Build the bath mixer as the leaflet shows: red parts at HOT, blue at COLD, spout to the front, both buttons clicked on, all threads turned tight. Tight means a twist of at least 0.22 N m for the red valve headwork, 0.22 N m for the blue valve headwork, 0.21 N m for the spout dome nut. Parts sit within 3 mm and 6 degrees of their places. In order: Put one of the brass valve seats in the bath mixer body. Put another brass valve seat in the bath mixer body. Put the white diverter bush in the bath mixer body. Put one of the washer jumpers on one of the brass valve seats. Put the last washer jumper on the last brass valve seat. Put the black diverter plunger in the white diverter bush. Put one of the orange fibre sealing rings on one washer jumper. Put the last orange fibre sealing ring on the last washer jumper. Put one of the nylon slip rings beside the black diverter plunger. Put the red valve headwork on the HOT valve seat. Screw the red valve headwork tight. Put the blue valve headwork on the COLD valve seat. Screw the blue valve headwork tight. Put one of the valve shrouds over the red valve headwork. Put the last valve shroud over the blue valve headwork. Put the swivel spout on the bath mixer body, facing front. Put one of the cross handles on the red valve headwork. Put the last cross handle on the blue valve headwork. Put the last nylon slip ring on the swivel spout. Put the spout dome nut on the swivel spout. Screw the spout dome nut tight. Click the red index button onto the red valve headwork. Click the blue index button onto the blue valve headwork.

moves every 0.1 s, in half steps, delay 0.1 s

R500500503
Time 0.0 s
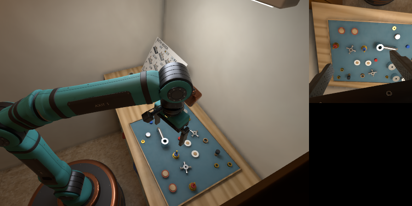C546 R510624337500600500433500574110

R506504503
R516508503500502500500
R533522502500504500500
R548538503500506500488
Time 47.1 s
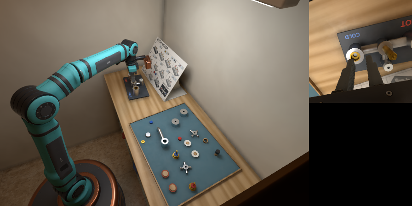C546 R462673468499600500472500596022

R525520372
R525522372
R523522371
R523522371
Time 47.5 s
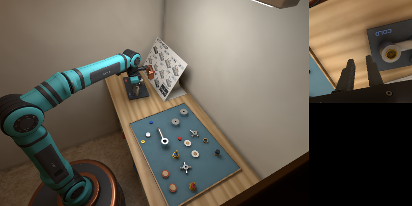C546 R466677446499600500472499596022

R525522372
R525522372
R525522372
R525522372
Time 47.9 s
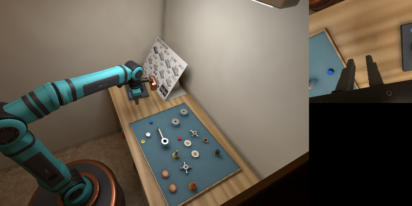C546 R471680424499600501472499596022

R525522372
R525522374
R525522374
R524522376
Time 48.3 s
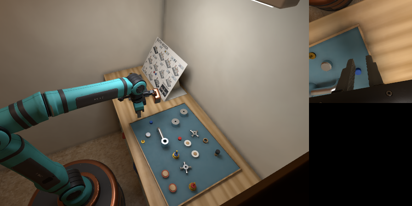C546 R475684401499600501472499596022

R524522384
R522522396
R519520414
R514520431
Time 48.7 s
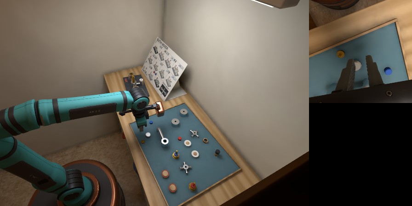C546 R479688381500600501472499596022

R510516453
R506514473
R503510488
hold
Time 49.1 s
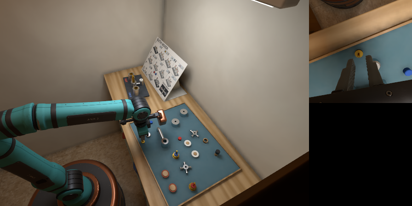C546 R481690373500600500472500596022

hold
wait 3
R501502502
R503502503
hold
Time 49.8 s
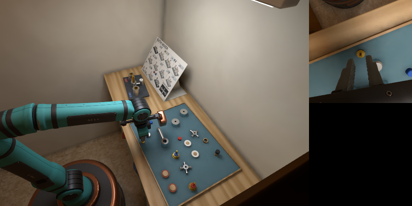C546 R481691373500600500472500596022

hold
hold
R499514504
R499528504
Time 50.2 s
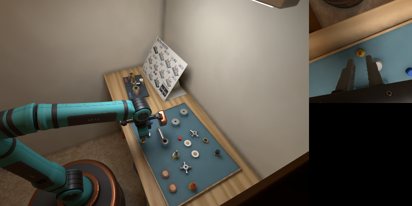C546 R481691373500600500472500596022

R499538504
R499540502
R499532502
R499524502
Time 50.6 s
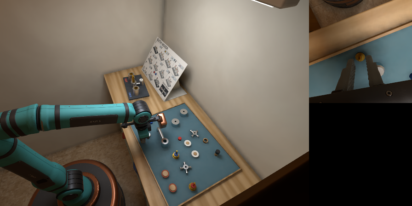C546 R481697373500600500472500596022

hold
hold
hold
R499502502500500500478
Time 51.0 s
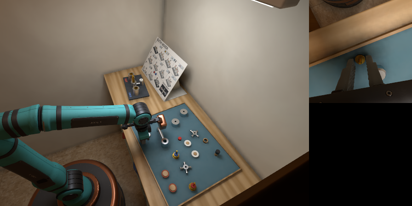C546 R481699373500600500472500596022

hold
hold
hold
hold
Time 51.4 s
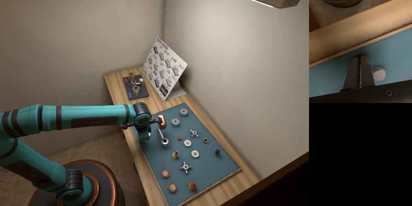C546 R481699373500600500472500596005

hold
R498492508
R496480520
R492472548
R488472576
R483474606
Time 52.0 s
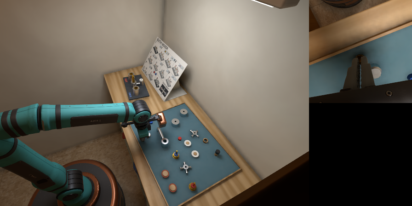C546 R480695378500600500472500596005

R480476625
R479476636
R478478639
R478480639
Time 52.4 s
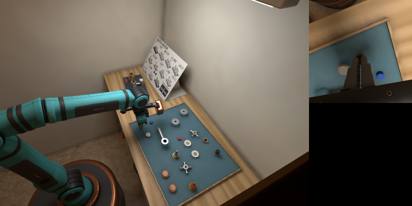C546 R477691398500600499472501596005

R478480639
R478482639
R478480639
R477482639
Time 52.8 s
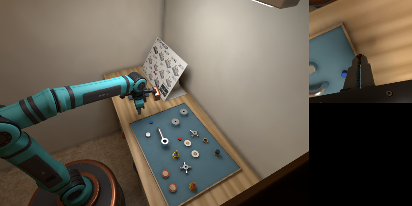C546 R473687422500600499472501596005

R477480639
R478482639
R477482639
R478484631
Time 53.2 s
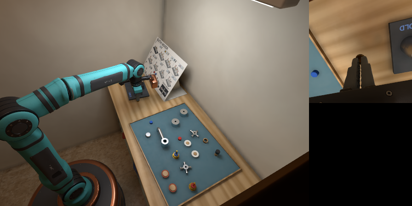C546 R470683446500600499472501596005

R481488620
R483492599
R486498581
R490504555
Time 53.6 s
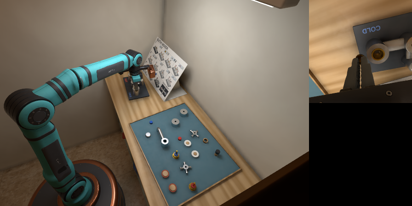C546 R467681465500600499472500596005

R492508533
R495508515
hold
hold
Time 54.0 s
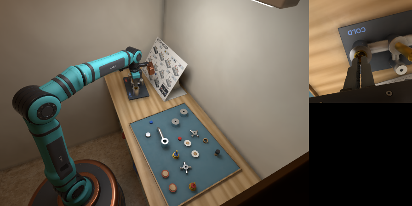C546 R466682471500600500472500596005

hold
hold
hold
R498500499
hold
R496500499
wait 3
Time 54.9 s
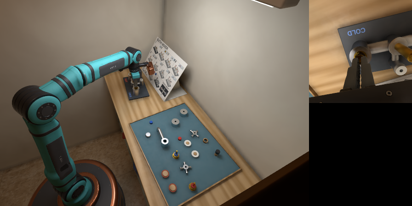C546 R465682471500600500472500596005

R498508499
R498514499
R498518499
R499518502
R499516502
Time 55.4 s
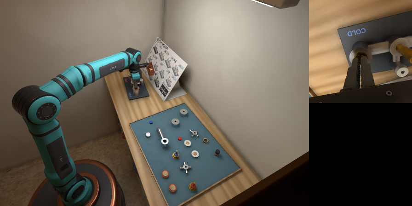C546 R465684471500600500472500596005

R499512502500500500511
hold
hold
hold
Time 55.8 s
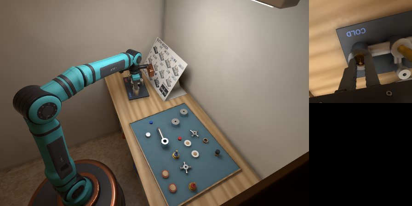C546 R466686471500600500472500596016

R498500499
R498488499500498500500
R501474496500494500500
R518464480500488500500
R538462459500484500503
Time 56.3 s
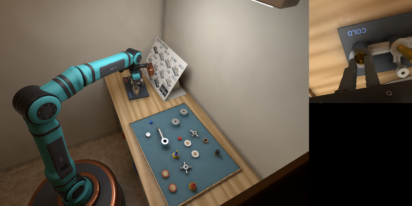C546 R466682470500600500469500595016

R564470435500482500500
R579480416500482500507
R588494406500482500500
R590500404498482499506
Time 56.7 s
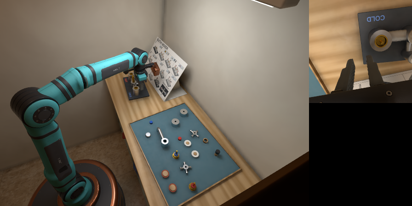C546 R479678457499600500459499591023

R592504403499482497500
R593504405499482497500
R593506404499482497500
R593506403498482499500
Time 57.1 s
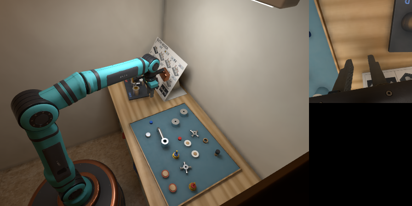C546 R495679440499600500449499586029

R592506404498480499500
R591506404498480499503
R591506404498480499500
R592506403498482499500
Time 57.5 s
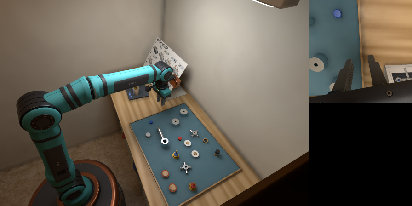C546 R511680423499600500439500579032

R593506402500482500500
R592506402500482500500
R592506405498482499500
R592506405499482499500
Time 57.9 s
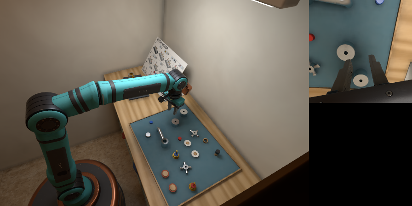C546 R527681406499600500431499572032

R591508405499482499500
R592506403499480499500
R592508403499480499500
R591504404499482499500
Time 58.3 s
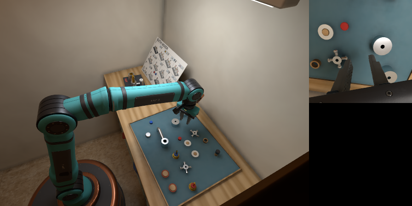C546 R543682390499600500423500564032

R592506404499482498500
R590506404500482500500
R591506405500482500500
R590506405499482498500
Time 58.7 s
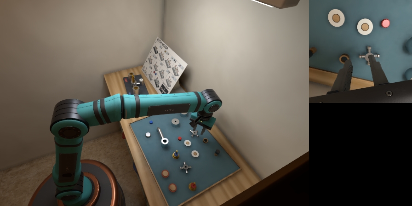C546 R559683373499600500416499555032

R585506411499482498500
R575508420499482498500
R563510433499484498500
R549510448499488498500
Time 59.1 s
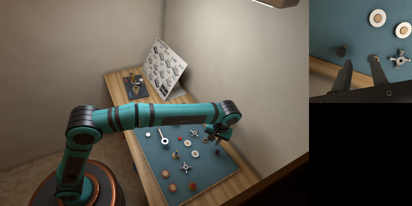C546 R573684359500600500411500546032

R534510465
R520508477
R508506489
R503504496
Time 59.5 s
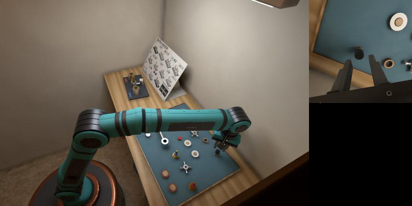C546 R578685353500600500410500543032

hold
hold
R498514501
R498528501
R498540501
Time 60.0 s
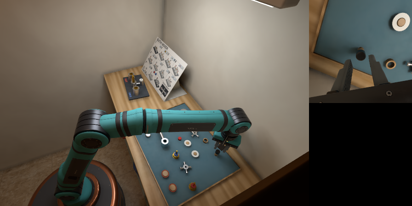C546 R579688353500600500410500543032

R498540501
R498534501
R496524502
R498512501
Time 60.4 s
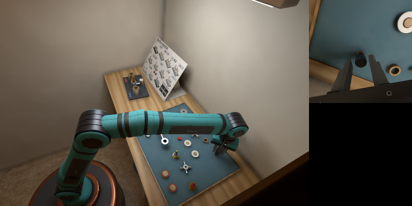C546 R579694353500600500410500543032

hold
hold
R498500501500500500477
hold
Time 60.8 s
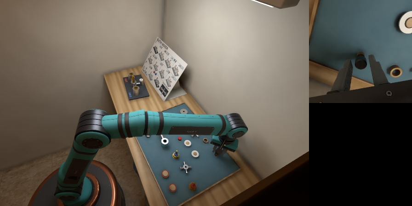C546 R579695353500600500410500543031

hold
hold
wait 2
R497484499
R496466502
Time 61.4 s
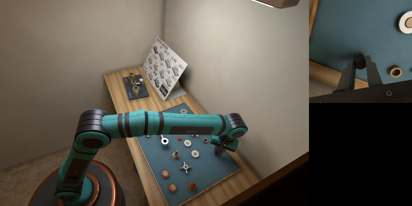C546 R579694353500600500410500543020

R491440509
R480422523
R458420547
R435430573
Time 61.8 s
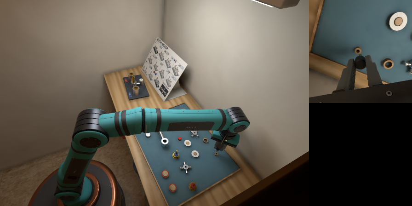C546 R576683357500600500410500543020

R418452592
R410470603
R406486605501502502500
R406496605501508502500
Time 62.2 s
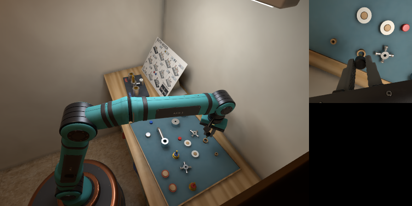C546 R561676373500600500410500543020

R404500606501518502500
R404500608500526500500
R404500608500534500500
R405500607500536500500
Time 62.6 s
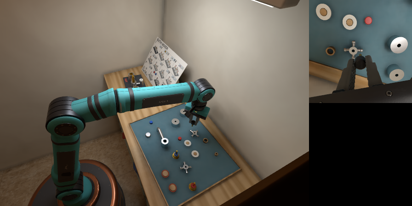C546 R545676392500600499417500555020

R406500608502536499500
R406500608503536500500
R405500608501536502500
R407500608501536501500
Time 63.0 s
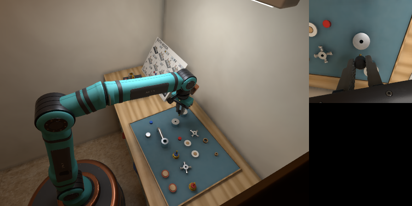C546 R529676410500600500431500572020

R407502611500536500500
R408502611500536500500
R409500612500536500500
R411500611502536501500
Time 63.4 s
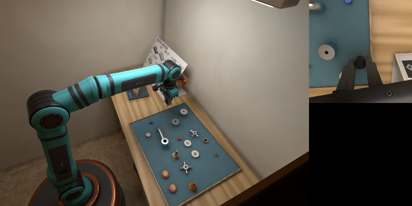C546 R514676429500600499448501585020

R413500613502536501500
R415502613502534501500
R415502615500528500500
R418502618500522500500
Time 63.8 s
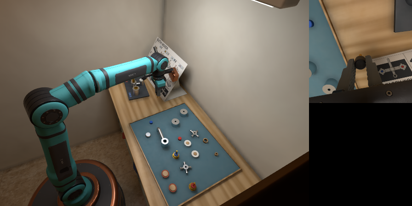C546 R499676448500600499466501594020

R421500621
R425500621
R430502623
R434504624502500501500
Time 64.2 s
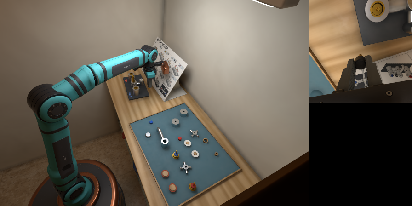C546 R486676469500600499472501596020

R438504619
R444504611
R454506593
R463508575
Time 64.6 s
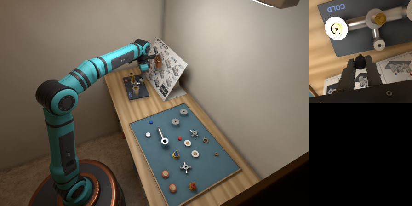C546 R477677489500600499472501596020

R475510549
R483512528
R492510512
R494504505
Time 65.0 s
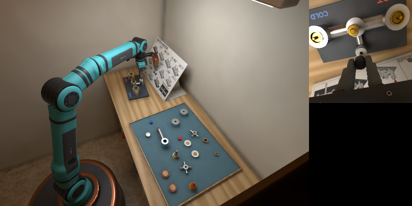C546 R473679495500600500472500596020

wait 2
R498500499
hold
R498504499
R498508499
R498510499
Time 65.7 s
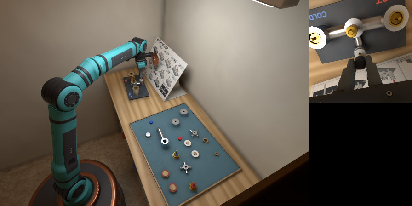C546 R473679495500600500472500596020

R498510499
hold
hold
hold
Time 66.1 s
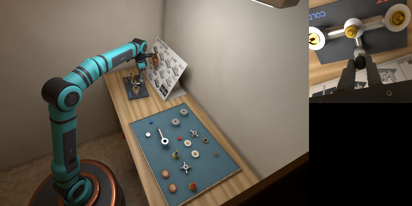C546 R473681495500600500472500596020

hold
R498510499
R498518499
R498526499
R498526499
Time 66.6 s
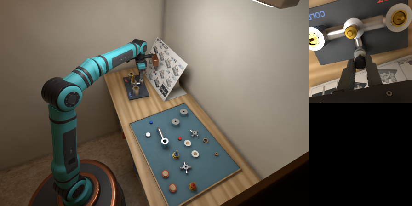C546 R473683495500600500472500596020

R498522499
R496516499500500500512
hold
hold
